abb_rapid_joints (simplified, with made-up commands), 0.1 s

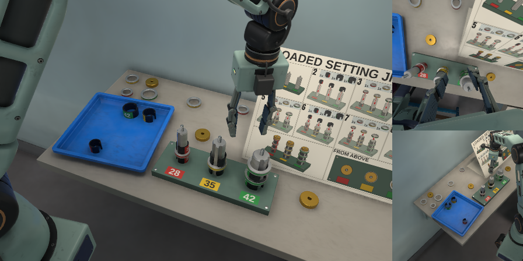R joints 42 29 -1 95 0 56 -62, 410 -348 157, 0 -1 -100, 33 -94 1, 60. Torso joints 347. Base. Camera -133 -333 653, 70 14 -70, 22 -98 2
MoveAbsJ [41.8,28.6,-0.7,94.8,0.2,56.2,-61.7], v10, fine, tool0;
g_MoveTo 59.7;
Set_torso [346.9];
Set_base [0.0,0.0,0.0];

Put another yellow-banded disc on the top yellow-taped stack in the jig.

MoveAbsJ [36.5,30.4,0.0,91.8,-0.2,57.3,-55.6], v400, fine, tool0;
